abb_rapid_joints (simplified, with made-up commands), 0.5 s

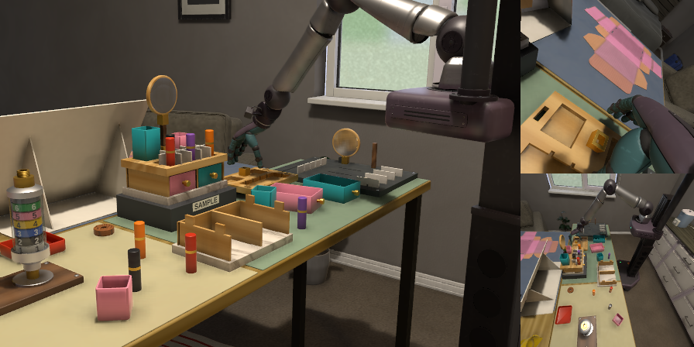R joints -4 71 5 72 6 2 -15, 699 106 63, -3 -1 -100, 97 22 -4, 96, tips 15 -11 123, 21 104 124, 4 104 126, -13 105 122, -28 102 104. Torso joints 841. Base. Camera -621 1188 452, 73 -64 -24, -65 -76 1
MoveAbsJ [-3.9,70.7,5.2,72.4,6.2,2.2,-14.9], v10, fine, tool0;
g_MoveTo 96.0;
Set_thumb [14.7,-10.7,123.1];
Set_index [21.2,104.1,124.4];
Set_middle [4.1,104.3,125.6];
Set_ring [-12.7,104.7,121.6];
Set_little [-27.6,101.7,103.7];
Set_torso [841.5];
Set_base [0.0,0.0,0.0];

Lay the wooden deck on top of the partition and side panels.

MoveAbsJ [-3.6,74.7,5.6,70.1,5.8,0.6,-15.2], v40, fine, tool0;
Set_thumb [14.8,-10.7,123.1];
Set_middle [4.2,104.9,124.8];
Set_little [-27.6,103.1,102.7];
Set_base [0.1,0.2,0.0];
